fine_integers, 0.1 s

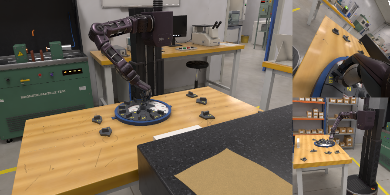R 339 -309 35, 1 2 -100, 65 76 2, 6, tips 13 28 105, 20 47 105, 6 47 106, -9 36 47, -18 35 42. Base. Camera 1317 -934 497, -78 50 -36, 55 83 -3
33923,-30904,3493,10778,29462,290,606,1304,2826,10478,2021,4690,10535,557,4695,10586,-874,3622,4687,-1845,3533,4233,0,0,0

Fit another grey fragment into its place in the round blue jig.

33940,-30908,3399,10773,29474,332,1024,1304,2526,10478,2021,4990,10535,557,4994,10586,-904,3560,4676,-1810,3535,4222,6,-5,0
